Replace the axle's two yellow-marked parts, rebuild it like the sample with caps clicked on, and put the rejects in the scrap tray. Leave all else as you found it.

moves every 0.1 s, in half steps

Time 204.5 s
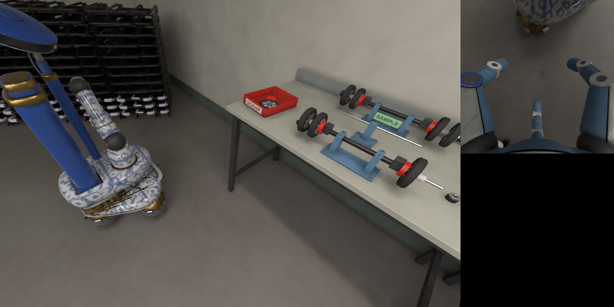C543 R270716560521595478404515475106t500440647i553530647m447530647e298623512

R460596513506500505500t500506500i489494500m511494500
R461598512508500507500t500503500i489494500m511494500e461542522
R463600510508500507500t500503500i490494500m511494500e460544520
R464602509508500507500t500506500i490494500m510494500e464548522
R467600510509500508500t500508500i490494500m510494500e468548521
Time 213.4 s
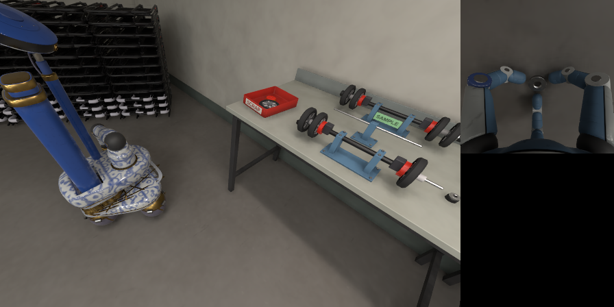C543 R247839570500600500403500477042t500471632i525514632m475514632e278711532

hold
R500502500
hold
hold
R500502500
R500504500
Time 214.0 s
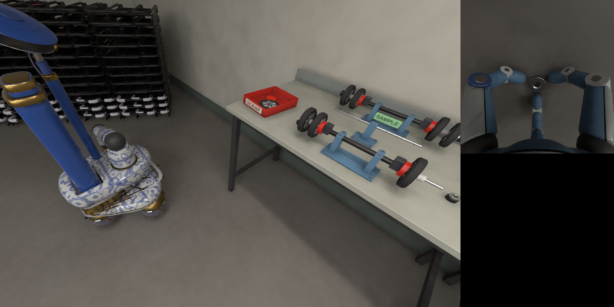C543 R247840570500600500403500477042t500471632i525514632m475514632e279712532

Ri500501501
hold
Rt500500501i499501501
hold
Rm500501501
hold
R500502500t500502501i497500501m502499501
Rt500505500i496498500m504498500
Ri496498500
Rt500504500i496498500m504497500
Rt500503500i496498500m504498500
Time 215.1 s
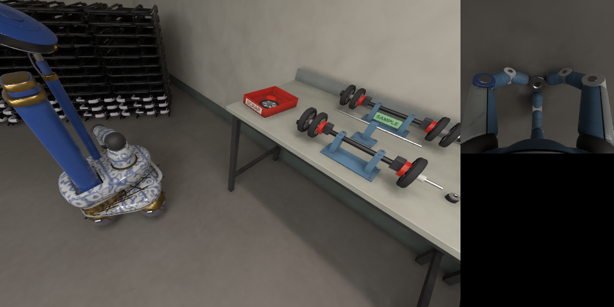C543 R246840570500600500403500477032t500476632i521512632m479512632e279712532

Ri496498500m504498500
Rt500503500i496498500m504498500
Rt500503500i496498500m504498500
Rt500499500i500500501m500499500
Rt500500499i497498498m502498498
Rt500502498i496497497m504498497
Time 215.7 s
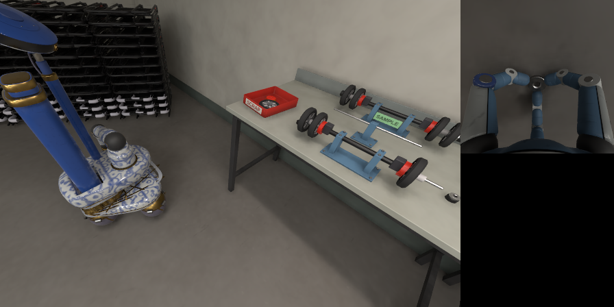C543 R246840570500600500403500477027t500477632i518510632m482510632e279712532

hold
Rt500503499i496498498m505498498
Rm504498499
hold
hold
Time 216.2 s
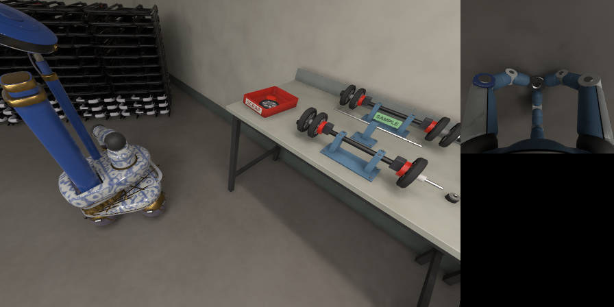C543 R247840570500600500403500477025t500478632i517510632m483509632e279712532

R502494499
R502486499
R500478500
R500468500
R503446500500502500500
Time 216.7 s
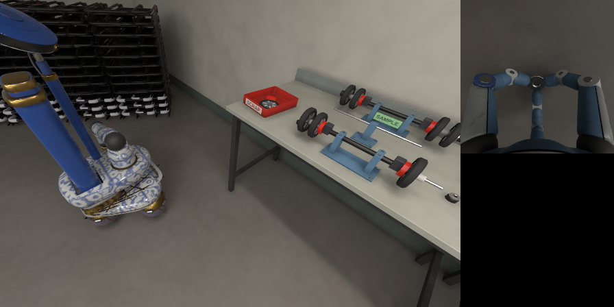C543 R247834570499600500403500477024t500478632i517510631m484509632e278706533

R507424502e486414501
R514404502499506498500e488398501
R524396505499510498500i498497499
R532392506499514498500
R539394508499516498500
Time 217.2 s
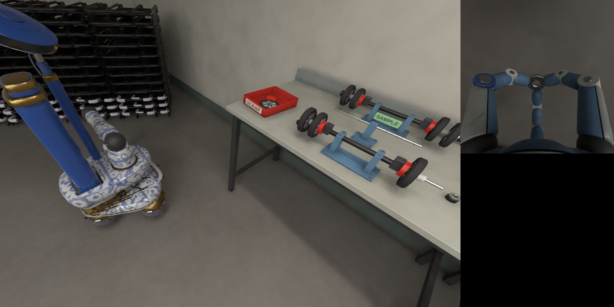C543 R252811571499600501401499484024t500478632i517509632m484509632e277679534

R547396510499520498500
R553400510499520498500
R558406511499520498500
R566408511499520498500
R571412512499520498500e540420490
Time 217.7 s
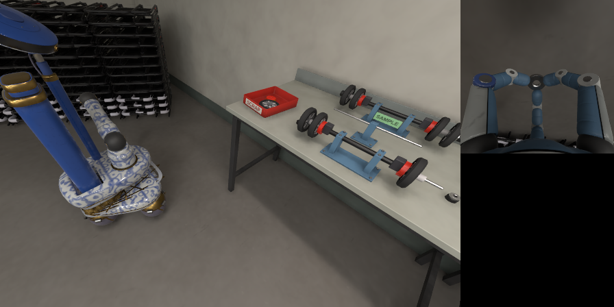C543 R268782574500600501400500504024t500478632i517509632m484509632e287653533

R573414510499520498500e540426487
R576418511499520498500e545434486
R578422511497520500500e550438483
R581424512497518500500e548442481
R583424510499518498500
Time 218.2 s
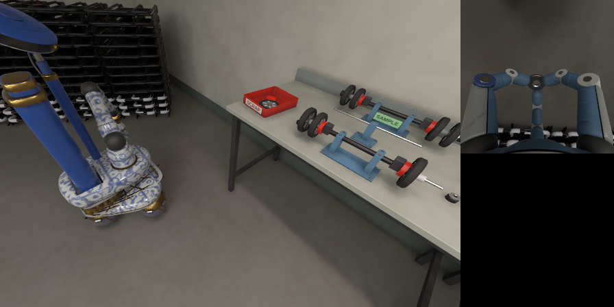C543 R287762577499600500402499520024t500478632i517509632m484509632e300634529

R586426508499520498500
R586430508499520498500
R588430507500518500500
R589432506500518500500
R590432503499520498500
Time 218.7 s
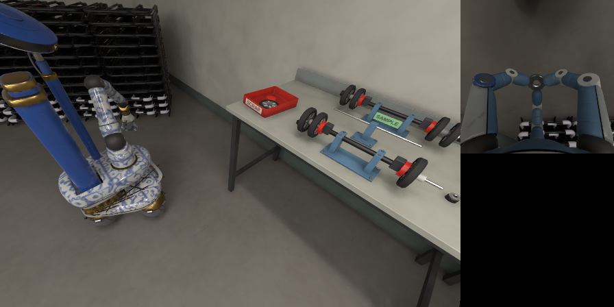C543 R313741579499600501408499539024t500478632i517509632m484509632e314621522

R587432502499520498500
R589432498499520498500
R589434496499520498500e532476469
R588434494499522498500t500503499m502497498
R586430491499522498500
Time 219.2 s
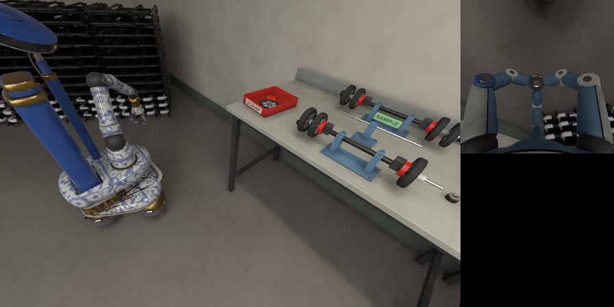C543 R337722579500600501418500557024t500479632i517509632m483509632e325614513

R586428485499522498500
R581428482499522498500
R578426474500524500500
R572426469500524500500
R563424460499518498500
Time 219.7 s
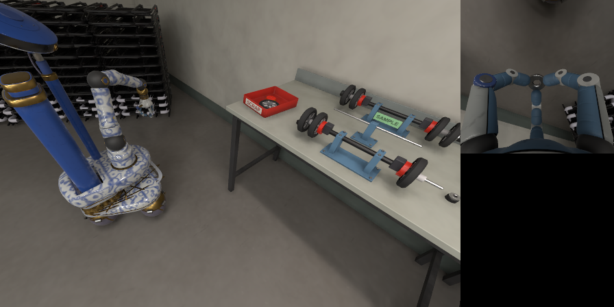C543 R358702572500600501431499573024t500479632i517509632m483508632e334608502

R552424456499514498500m503499498
R533440460
R518460471
R508480484497502500500
hold
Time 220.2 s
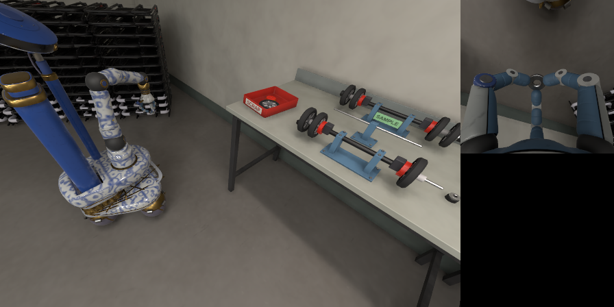C543 R364691564500600500435500576024t500479632i517509632m483508632e339605490

hold
hold
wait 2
R500496500
R500490500e499490498
R500482500e497482500
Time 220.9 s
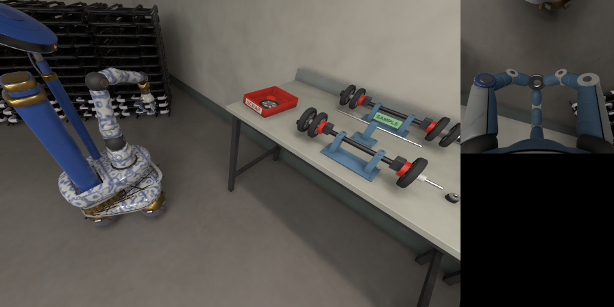C543 R364690564500600500435500576024t500479632i517509632m483508632e339605490

R500478500m504500498e498476501
R500472500e500470500
R500466500e500464500
R500460500e499460498
R500454500e500458497
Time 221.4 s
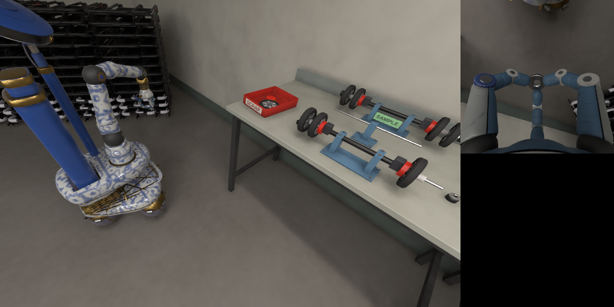C543 R364681564500600500435500576024t500479632i517509632m484509632e339596490

R500446500e502456496
R500448500e500456497
R500454500t500502498i497499498m502498499e499458498
R500458500e499460498
R500462500e500460500
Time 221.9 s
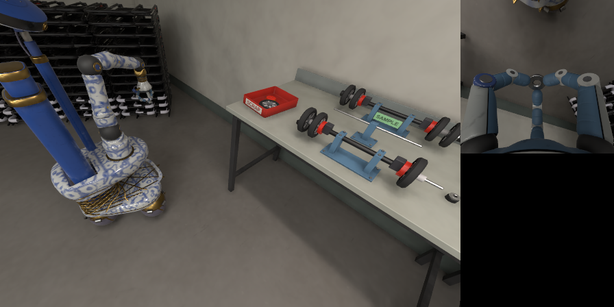C543 R364668564500600500435500576024t500479632i517509632m484509632e339585490

R500462500e500458500
R500460500e500458500
R500458500e499458498
R500456500e499458498
R500458500e499458498
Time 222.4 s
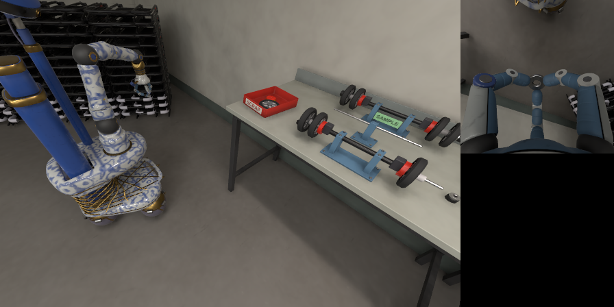C543 R364657564500600500435500576024t500479632i517509632m484509632e339573490

R500460500e500458500
R500458500e500458500
R500456500e499458498
R500460500e499460498
R500460500e500460500
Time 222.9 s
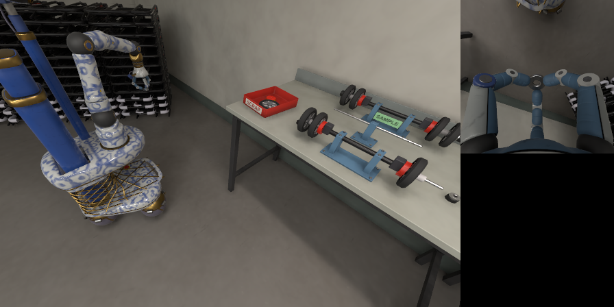C543 R364647565500600500435500576024t500479632i517509632m484509632e339562490

R502460499e502460499
R500460500e502458499
R500458500e499458498
R500456500e499458498
R500458500e499458498
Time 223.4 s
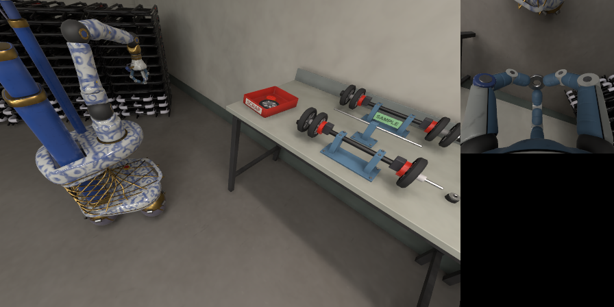C543 R364636564500600500435500576024t500479632i517509632m484509632e339551490

R500460500e500458500
R500458500e500458500
R500458500e500458500
R500458500t500502499m502497498e499458498
R500460500e499460498
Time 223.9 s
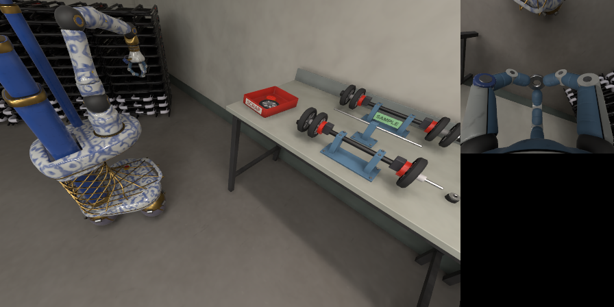C543 R364623564500600500435500576024t500479632i517509632m484509632e339540490

R500458500e499460498
R500458500e499458498
R500458500e500458500
R500460500e500458500
R500458500e500458500
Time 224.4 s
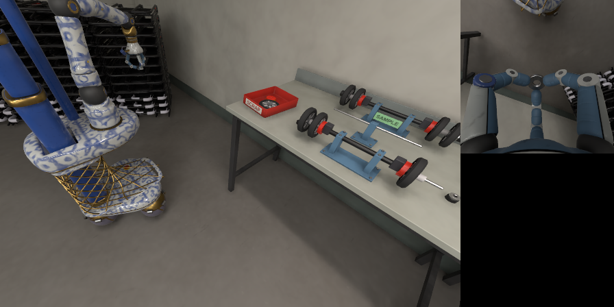C543 R364612564500600500435500576024t500479632i517509632m483508632e339528490

R500458500e500458497
R500458500e500458497
R502458499e499458498
R500458500e499458498
R500460500e500460500
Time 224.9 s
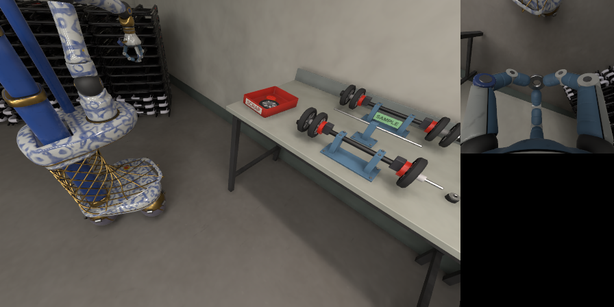C543 R364601564500600500435500576024t500479632i517509632m483508632e339517490

R500460500e500460500
R500464500m504499498e500460500
R500470500e498460501
R500476500e497466502
R500482500e498478501
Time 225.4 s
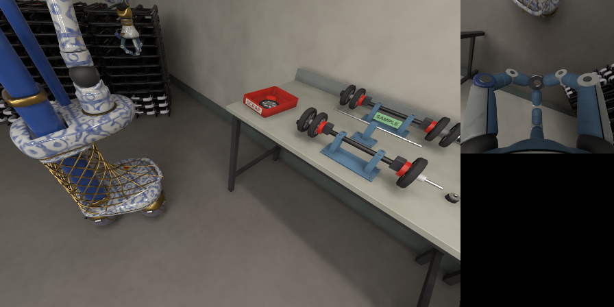C543 R364593565500600500435500576024t500479632i517509632m483509632e339507490

R500488500e500488500
hold
hold
hold
B501499500
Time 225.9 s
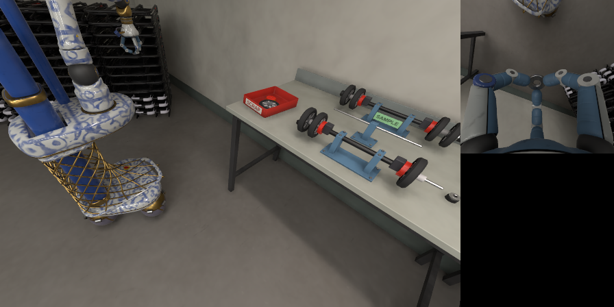C543 R364591564500600500435500576024t500479632i517509632m484509632e339505490

B502495500
R503498500 B504490500
B505484500
B507479500
B509474500
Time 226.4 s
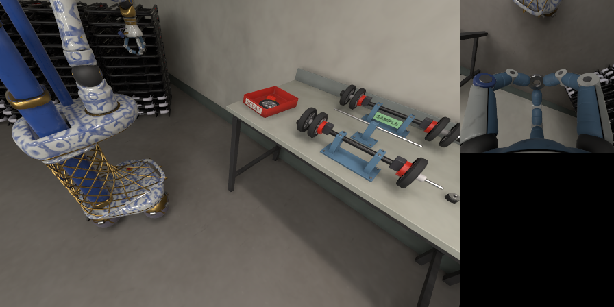C543 R372591561500600500435500576024t500479632i517509632m484509632e345505487

B511470500
B513465500
B515460500
B516456500
B517453500
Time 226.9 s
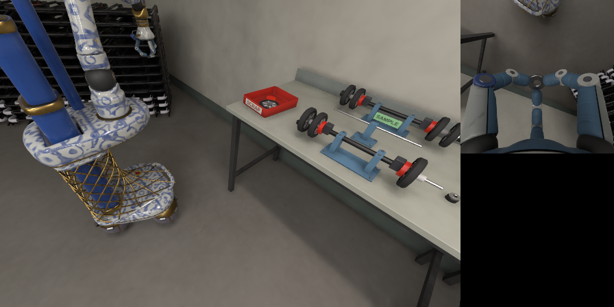C543 R392591550500600500435500576024t500479632i517509632m484509632e364505478

B518449500
B520445500
B521442500
B522439500
B523437500
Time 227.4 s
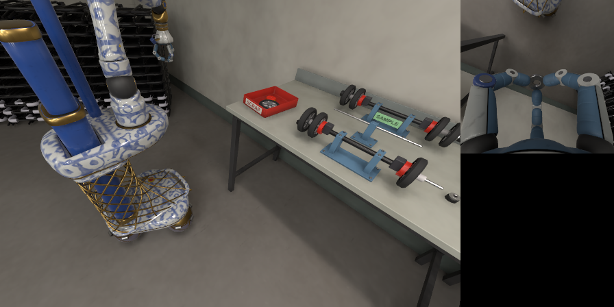C543 R421591535500600500435500576024t500479632i517509632m484509632e392505462

B524435500
B524433499
B524432499
B525431500
B525431500
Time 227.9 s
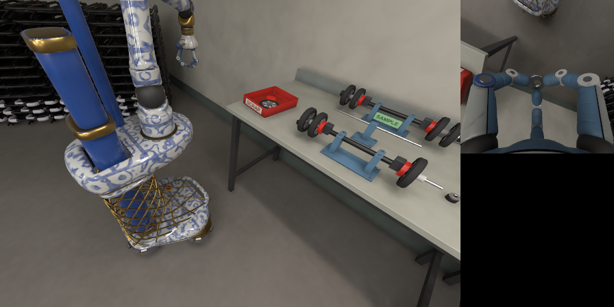C543 R452591518500600500436500576024t500479632i517509632m484509632e427505444

B526430500
B525430500
B525431500
B525432500
B525433500
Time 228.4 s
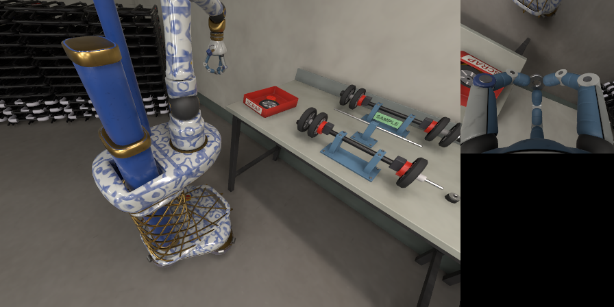C543 R492591498500600500436500576024t500479632i517509632m484509632e462505426

B523435500
B522437500
B522440500
B521443500
B520445500
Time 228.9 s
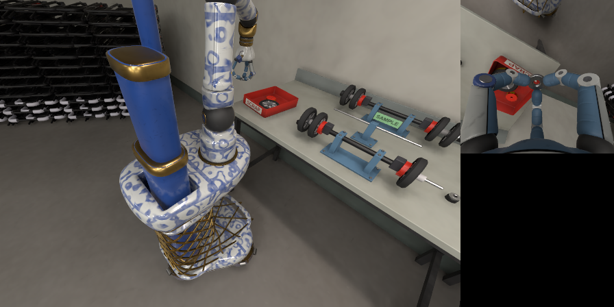C543 R522591482500600500436500576024t500479632i517509632m484509632e494505409

B519448500
B517453500
B515457500
B514461500
B513465500
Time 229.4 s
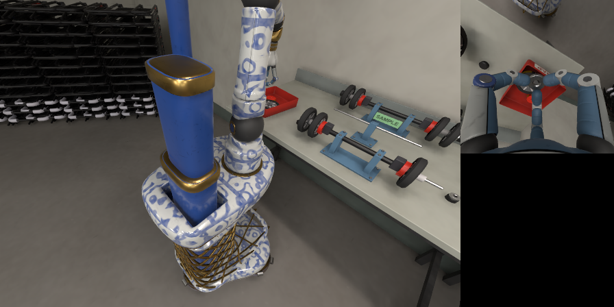C543 R545591470500600500436500576024t500479632i517509632m484509632e517505397

B511470500
B509474500
B507480500
B506485500
B504490500
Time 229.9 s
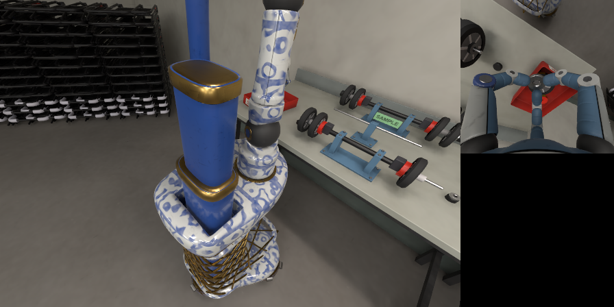C543 R556591464500600500436500576024t500479632i517509632m484509632e529505390

hold
hold
hold
hold
hold
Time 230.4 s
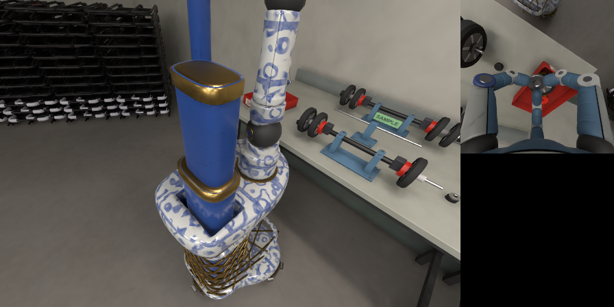C543 R556591464500600500436500576024t500479632i517509632m484509632e531505390

hold
R514508495496500498500
R528516487492500493500
R532522486485500486500
R530522487478500481500
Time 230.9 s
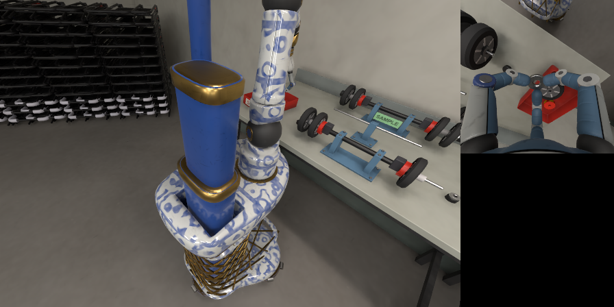C543 R562594461507599492436511576024t500479632i517509632m484509632e530506393

R530524490473500478500
R530524490471500474500
R527524490469500476500
R526526491469500476500
R526528491471500474500
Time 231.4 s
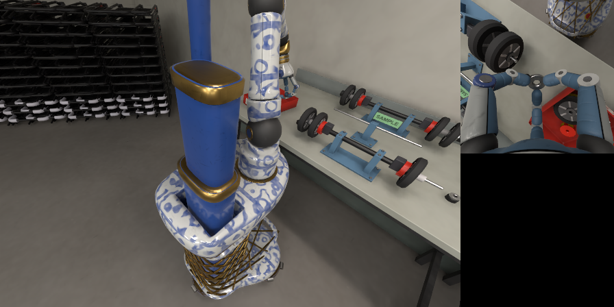C543 R571601458529589466442545568024t500479632i517509632m484509632e524511409

R524526492471500474500t500502500
R522526493471500474500e466542565
R522526493471498474500e466546565
R521526492469498476500e470550563
R521526492470500477500t500502499e474554562
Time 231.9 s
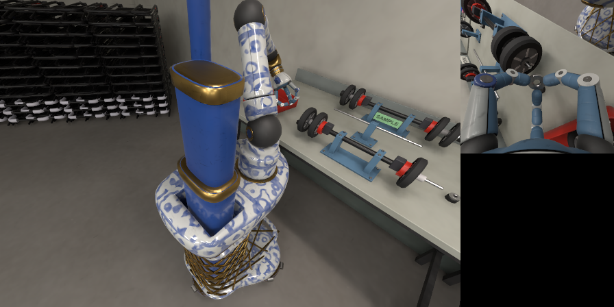C543 R577608455548568444456574551024t500479632i517509632m484509632e515523426

R520526493472500476500
R520524493471500474500
R520524493471500474500
R517524492471500474500
R514522492471498474500
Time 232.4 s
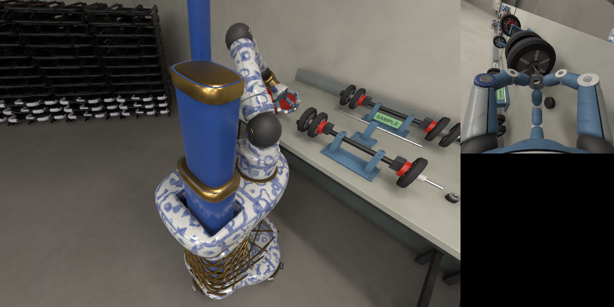C543 R583613453560537429476593529024t500479632i517509632m484509632e509540441

R514520492470498477500
R514520492470500477500
R514518492473500478500
R513516490480500483500
R510512490486500488500
